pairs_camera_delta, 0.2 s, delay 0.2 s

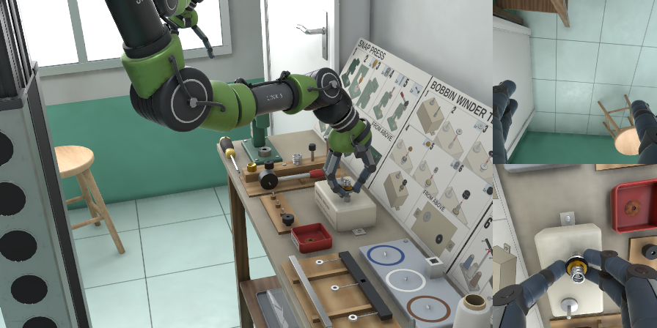R 217 49 1293, 5 91 42, -98 13 -17, 18, tips 0 -18 145, 12 18 146, -12 16 147. L -181 -329 1850, 6 91 42, -98 14 -16, 126, tips 0 75 145, 12 -74 147, -12 -74 147. Base. Camera 689, -6 -91 -42

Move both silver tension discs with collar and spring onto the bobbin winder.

R: position x=+1 y=+12 z=+6 grip=-15 thumb thumb_x=+0 thumb_y=+2 thumb_z=-1 index index_x=+0 index_y=-2 index_z=-1 middle middle_x=+0 middle_y=-3 middle_z=-1 | L: rotation rx=+0.0 ry=+0.0 rz=+0.0 | base forward=+0 left=+0 turn_left=+0.0
